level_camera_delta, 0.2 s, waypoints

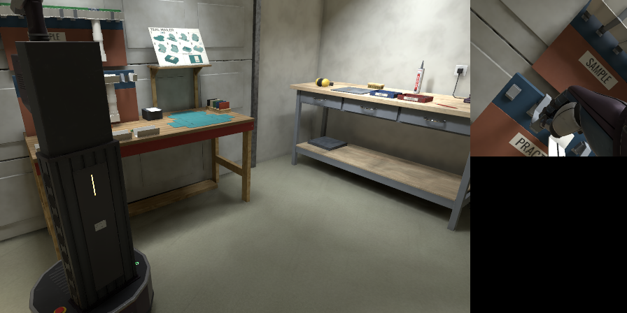R -1113 187 1771, -27 90 35, -54 -44 72, 0, tips 13 33 104, 20 42 106, 5 43 105, -8 36 47, -19 35 43. Base. Camera 1301, 0 36 93, 100 -1 0

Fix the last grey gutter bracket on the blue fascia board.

R498508503499500501500t509544465i491472482m497476481r500499501l501499500 B500500500
